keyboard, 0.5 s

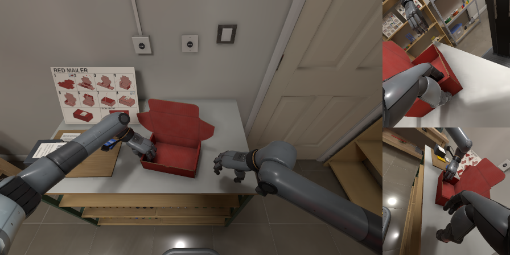R 132 580 264, 0 100 -1, -84 1 55, 51, tips 16 13 123, 27 81 125, 6 81 125, -16 81 121. L -209 683 391, 0 100 -1, -98 0 21, 4, tips 16 -38 123, 25 -58 124, 6 -59 124, -14 -59 119. Base. Head 0 50. Camera 1516, 0 76 64, 100 0 0

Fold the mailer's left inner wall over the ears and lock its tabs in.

R> d1 e1 L> w1 z4 thumb -3 19 5 index 1 -11 3 middle 0 -8 2 ring 0 -6 2
